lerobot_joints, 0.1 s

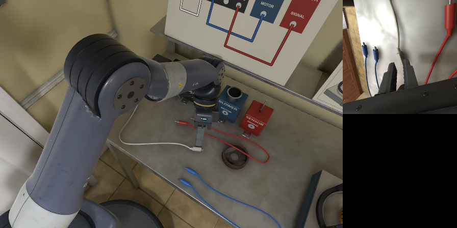R joints 26 53 68 -17 85 59, 439 -259 42, -50 -9 -86, 85 16 -51, 15. Torso joints 493. Base. Camera 126 -274 671, 51 17 -84, 31 -95 -1
{"j1.pos": 26.1, "j2.pos": 52.6, "j3.pos": 68.0, "j4.pos": -17.3, "j5.pos": 84.9, "j6.pos": 58.8, "grip.pos": 13, "t1.pos": 492.7, "forward.pos": 0.0, "left.pos": 0.0, "turn_left.pos": 0.0}

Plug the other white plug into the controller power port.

{"j1.pos": 26.1, "j2.pos": 53.3, "j3.pos": 70.1, "j4.pos": -17.5, "j5.pos": 82.2, "j6.pos": 59.3, "grip.pos": 13, "t1.pos": 492.7, "forward.pos": 0.1, "left.pos": 0.0, "turn_left.pos": 0.0}
